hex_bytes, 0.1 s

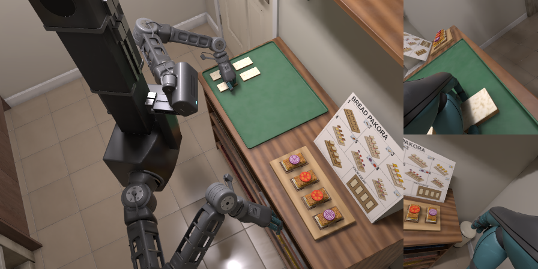R 4 1270 449, 0 100 0, 98 0 -21, 96, tips 15 -12 123, 21 106 124, 4 106 125, -13 107 122. L -104 1600 1276, 0 100 2, -42 -2 91, 28, tips 16 -17 107, 16 -76 107, 6 -44 69, -10 -41 60. Base. Camera 2404, -12 84 53, 99 14 0

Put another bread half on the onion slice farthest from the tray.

8008008008008008000008008008008008008008008008008008008007FD786770800800800DFC8008008007FF8118068008007F38007F97F2800800800
